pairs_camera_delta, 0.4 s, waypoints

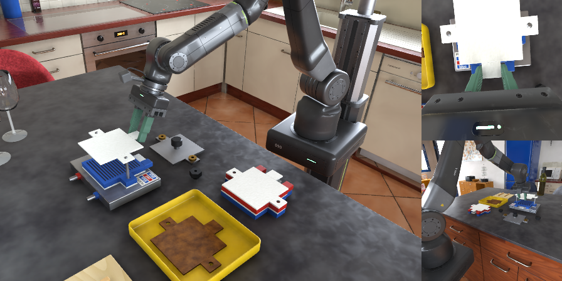R -197 -17 986, -35 91 23, -66 -42 62, 35. Base. Camera 628, 4 -85 -53

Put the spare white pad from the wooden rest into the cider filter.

position x=+0 y=+7 z=+5 rotation rx=+0.0 ry=+0.0 rz=+0.0 grip=-3 | base forward=+0 left=+0 turn_left=+0.0
